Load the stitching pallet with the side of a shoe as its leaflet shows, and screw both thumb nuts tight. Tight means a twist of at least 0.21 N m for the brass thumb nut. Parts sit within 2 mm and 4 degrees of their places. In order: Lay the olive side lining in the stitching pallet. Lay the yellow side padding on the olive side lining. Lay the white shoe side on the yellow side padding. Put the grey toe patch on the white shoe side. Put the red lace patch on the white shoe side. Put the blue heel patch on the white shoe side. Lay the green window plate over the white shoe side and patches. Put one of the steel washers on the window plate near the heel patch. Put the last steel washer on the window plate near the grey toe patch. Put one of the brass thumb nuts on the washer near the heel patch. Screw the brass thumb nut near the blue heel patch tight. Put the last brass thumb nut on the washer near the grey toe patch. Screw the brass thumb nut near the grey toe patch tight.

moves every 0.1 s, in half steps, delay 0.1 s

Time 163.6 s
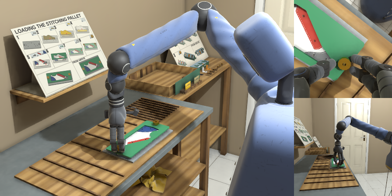C522 R466687585500600500506500400032t500473676i515527678m485526678e556570637

R497496497500404500500e498484490
R500498498500404500500
R499496496500404500500e498484490
R499496496500406502500
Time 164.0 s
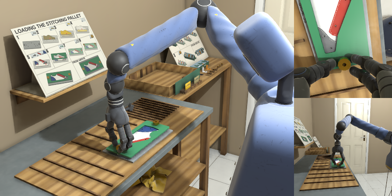C522 R465687585500600500572499430032t500473676i515527678m485526678e556566635

R499496496500406502500e500482490
R501498496500406500500
R500498494500404500500e497482488
R501498496500404500500
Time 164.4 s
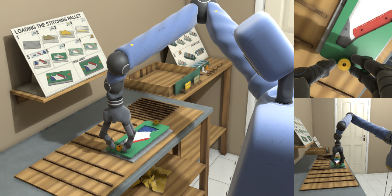C522 R465687584500600500600500496032t500473676i515527678m485526678e555561632

R501496496500406500500e501480487
R501496496500406502500
R501496496500404502500
R503498497500404500500e499480488
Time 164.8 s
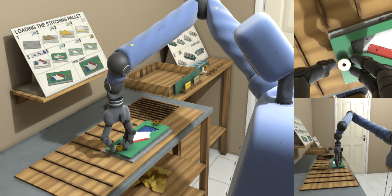C522 R465687584500600500577500564032t500473676i515527678m485526678e555556629

R503498497500404500500
R501496496500406500500
R501498498500404500500t500504500i500496500m500495500e498480484
R501496498500406500500
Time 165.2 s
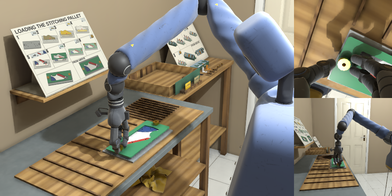C522 R465687584500600500513500599031t500473676i515527678m485526678e555551625

R503496497500412500500t500504500i500496500m500495500
R504498499500430500500t500504500i500496500m500495500e503514512
R502498500500458500500t500504500i500496500
R500498500500496500500i500496501m500499500
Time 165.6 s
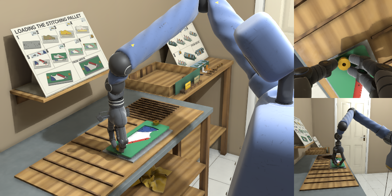C522 R466687584500600500456500590021t500478676i515522678m485520678e555549623

R499496496500532500500i500499500m500498499
R499498496500566500500t500507497i500497498m500495498
R498498499500588500500t500510496i500495497m500492497
R498498499500598500500t500509497
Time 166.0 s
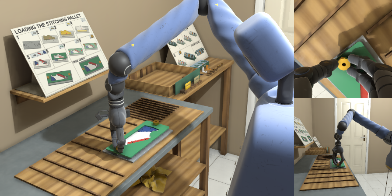C522 R466687584500600500487500599019t500478676i515520678m485519678e555552626

R498498499500598500500t500509496
R498496499502596500500t500510496i500495498m500492497e498522515
R498496499502596500500t500511496i500494498m500491497
R498496499500598500500e500524515
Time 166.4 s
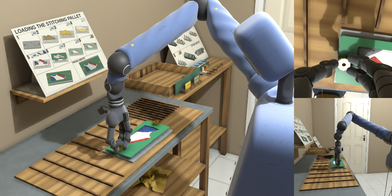C522 R465687584500600500558500582018t500479676i515519677m485519678e555557630

R498496500500596500500
R500496500500596500500
R500496500502596500500e501522514
R500498500502596500500
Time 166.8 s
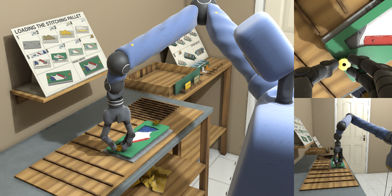C522 R465687584500600499598500520017t500479676i515519677m485519678e556563633

R500496500500594500500e500506502
R500496500500590500500
R502496500502588500500e500512506
R502498500500588500500
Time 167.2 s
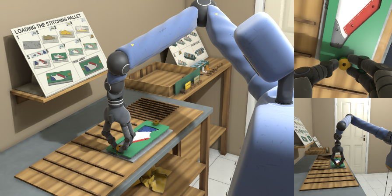C522 R465687585500600500588500452017t500480676i515519677m485519678e556565634

R502498500500590500500e501520512
R502496500500592500500
R501496498500594500500
R501496498500594500500e500520508
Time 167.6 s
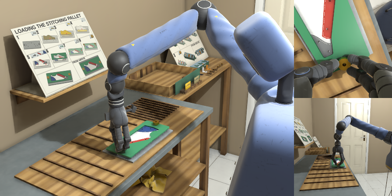C522 R465687585500600500536500407017t500480676i515519677m485519678e556568637

R501498498500592498500
R501496498500592498500
R501496498502592500500e498518509
R501498498502594500500
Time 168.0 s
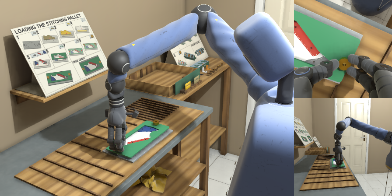C522 R466687585500600499466499406017t500480676i515520677m485519678e556573639

R501498496500592500500e500516506
R501498498500592500500
R501496496500594500500
R501496496500594500500e500516506
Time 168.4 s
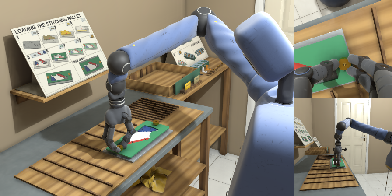C522 R466687585500600500413500451017t500480676i515519677m485519678e556576640

R501498496500592500500t500509496i500495499
R499498496500590500500t500504499i500498500m500496499
R499496496500588498500t500499500i500501500m500501500e497516505
R499498496500580498500t500499500i500502500m500502500e497496497
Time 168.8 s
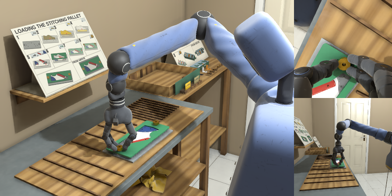C522 R466687584500600500402500519018t500478676i515519677m485519678e556580642

R500498498502550500500t500498500i500503500m500503500
Rt500497500i500504500m500504500
R501498498500502500500t500497500i500504500m500504500
hold
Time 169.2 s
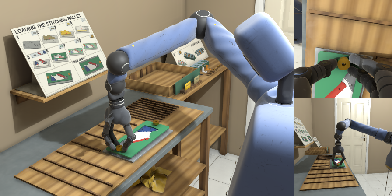C522 R466687584500600500412500548025t500475677i515523677m485523678e555579641

R501496498500494500500t500498500m500503500
R501496498500460500500e504492499
R501498498500424500500t500499500i500501500
R500498498500410502500t500499500i500501501e503488497
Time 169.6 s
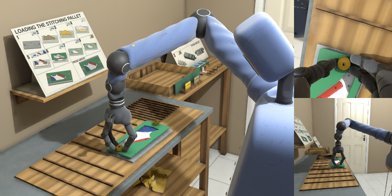C522 R466687584500600500404500528030t500473677i515525677m485526678e556578641

R500498500500408500500
R500496500500408500500e503488497
R500496500500406500500
R500496500500408500500e503486495
